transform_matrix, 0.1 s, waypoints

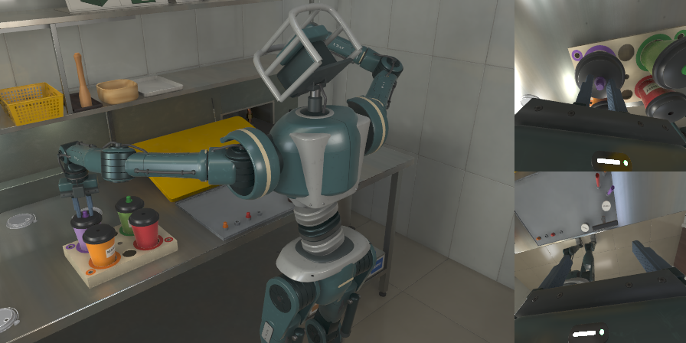R 400 -338 435, 0 0 -100, 0 -100 0, 110. L 541 501 162, 1 0 -100, -37 -93 0, 26. Base. Camera -814 840 902, 72 -55 -43, -61 -79 -2
right matrix: 1.000 0.000 0.001 0.400 0.000 -1.000 0.001 -0.338 0.001 -0.001 -1.000 0.435; gripper: 0.110
left matrix: 0.930 -0.368 0.010 0.541 -0.368 -0.930 -0.004 0.501 0.011 0.001 -1.000 0.162; gripper: 0.026
base: 0.000 0.000 0.000

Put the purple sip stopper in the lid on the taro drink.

right matrix: 1.000 0.000 0.000 0.401 0.000 -1.000 0.001 -0.337 0.000 -0.001 -1.000 0.434
left matrix: 0.930 -0.367 -0.003 0.541 -0.367 -0.930 0.004 0.501 -0.005 -0.002 -1.000 0.162
